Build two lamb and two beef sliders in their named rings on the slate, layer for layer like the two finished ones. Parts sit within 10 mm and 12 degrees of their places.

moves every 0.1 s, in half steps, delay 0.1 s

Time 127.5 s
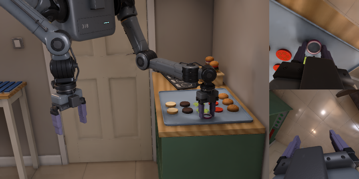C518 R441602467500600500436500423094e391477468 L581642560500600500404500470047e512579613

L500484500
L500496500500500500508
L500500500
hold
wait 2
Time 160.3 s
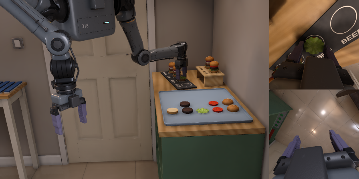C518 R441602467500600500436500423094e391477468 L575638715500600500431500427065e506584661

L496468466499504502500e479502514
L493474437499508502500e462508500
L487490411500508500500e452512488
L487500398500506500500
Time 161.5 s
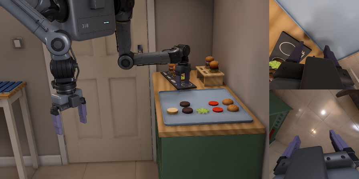C518 R441602468500600500436500423094e391477468 L568634659500600500422500438065e483588657

L486508395499508502500
L488508391500508500500
L488508391498508499500
L487508393498508499500
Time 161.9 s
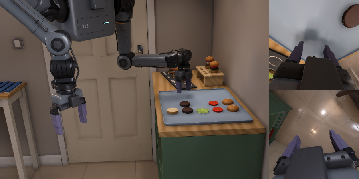C518 R441602468500600500436500423094e391477468 L566636635500600501418500443065e484588658

L488508396500508500500
L490508401499506502500
L491506425497504501500
L493502451
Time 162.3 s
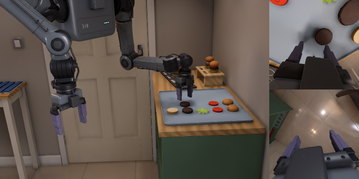C518 R441602468500600500436500423094e391477468 L563638611499600501415500447065e489588654

L497500476
hold
hold
hold
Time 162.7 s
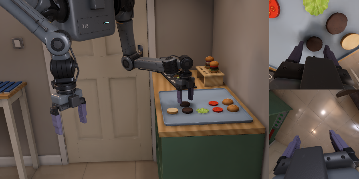C518 R441602467500600500436500423094e391477468 L562638604500600500415500448065e491589651

L499518502500500500497
L499532502501500498496
L496528500
L497518501
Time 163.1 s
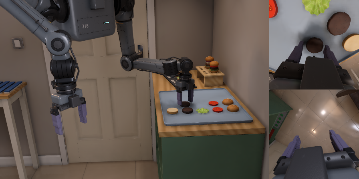C518 R441602467500600500436500423094e391477468 L562642605500600500415500448065e489589649

hold
L502502501500500500497
hold
L500500500500500500497
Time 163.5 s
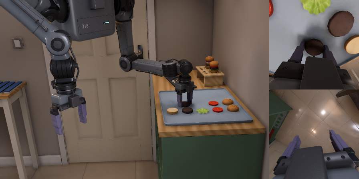C518 R441602467500600500436500423094e391477468 L562644605500600500415500448058e488589648

hold
L500500500500500500497
hold
hold
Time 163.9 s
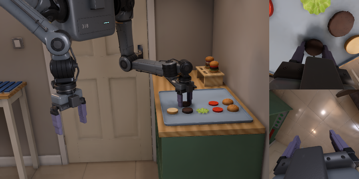C518 R441602467500600500436500423094e391477468 L562644605500600500415500448054e488589648

L500500500500500500497
L500498500
L500490500
L500480500
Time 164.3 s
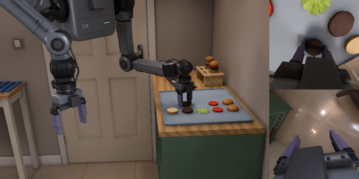C518 R441602467500600500436500423094e391477468 L562644605500600500415500448052e488589648

L502474501e521496520
L500476500
L500484500
hold
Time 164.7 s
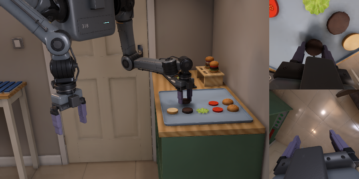C518 R441602468500600500436500423094e391477468 L562639605501600500415500448052e491588652

L500500500
hold
L501500503
L502498517
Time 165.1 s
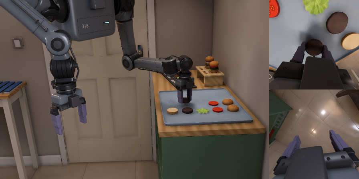C518 R441602467500600500436500423094e391477468 L562639605500600500415500448052e491588652

L504498539
L508496566500498500500
L511494585500496500500
L513494598500496500500
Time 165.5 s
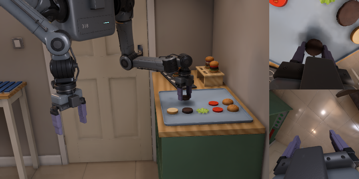C518 R441602467500600500436500423094e391477468 L564638619500600500415500447052e487588655

L514494601500496500500
L512494600502494501500
L512492600502494501500e493498510
L514492601501496498500e498498508
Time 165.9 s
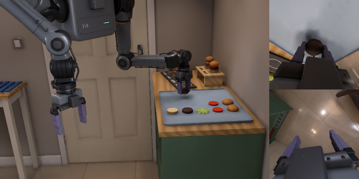C518 R441602467500600500436500423094e391477468 L566637638500600500417500444052e483588656

L514494601501496498500e501500503
L512494600502494501500
L512494600502494501500
L514494601500496500500
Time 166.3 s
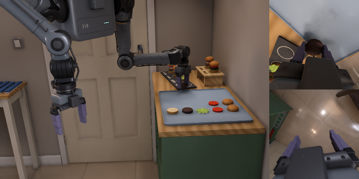C518 R441602467500600500436500423094e391477468 L569635661500600500420500441052e483588656

L512494600500496500500
L512492600503494499500
L514492601503494499500
L514494601502496501500
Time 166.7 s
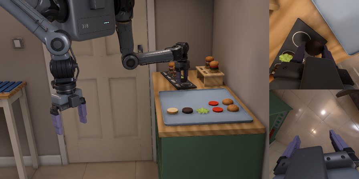C518 R441602467500600500436500423094e391477468 L571634683500600500422500438052e489588656

L513494598500496500500
L513494593500494500500
L511498585502494501500
L509506568503496499500
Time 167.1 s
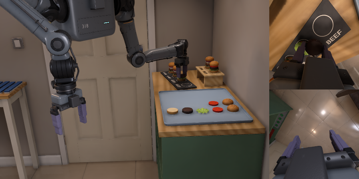C518 R441602468500600500436500423094e391477468 L574633705500600499424499435052e499586660

L506512551501496498500
L503518529
L503518511
L500512500
